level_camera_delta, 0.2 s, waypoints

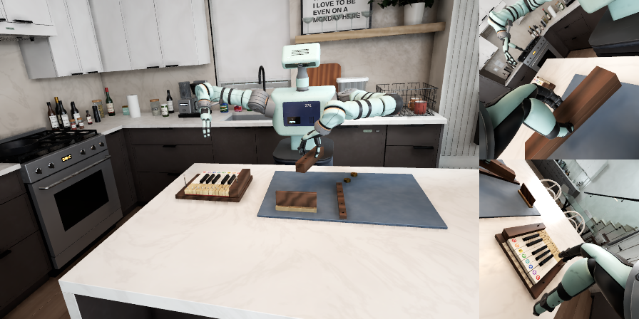R -171 329 1368, 0 100 0, -4 0 -100, 81, tips 13 -10 103, 20 89 104, 5 90 105. L 253 400 1156, 1 100 0, 83 -1 -56, 31, tips 13 -18 105, 20 -62 105, 5 -62 105. Base. Camera 1450, -3 33 95, 100 8 0

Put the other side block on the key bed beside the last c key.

R500500500t500500499i500500500m500500500 L500499500500500500485t501484496i499509498m500508498 B499436500
